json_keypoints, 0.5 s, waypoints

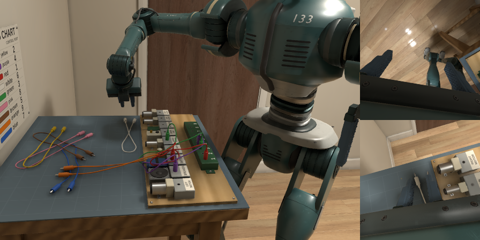R 233 -468 81, -45 -42 -79, -74 67 7, 26. L 379 334 227, 0 0 -100, 0 -100 0, 110. Base. Camera 862 368 444, -68 -63 -37, -69 72 5
{"right": {"points": [287.3, -417.3, 175.5, 250.2, -483.1, 79.6, 216.2, -452.7, 82.7]}, "left": {"points": [379.3, 333.7, 347.2, 379.3, 268.6, 227.2, 379.3, 398.6, 227.1]}, "base": [0.0, 0.0, 0.000]}

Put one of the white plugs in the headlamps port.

{"right": {"points": [284.7, -426.1, 151.1, 248.9, -498.2, 59.2, 215.7, -466.7, 58.9]}, "left": {"points": [379.2, 333.6, 347.3, 379.2, 268.5, 227.3, 379.2, 398.5, 227.2]}, "base": [0.1, 0.0, 0.000]}
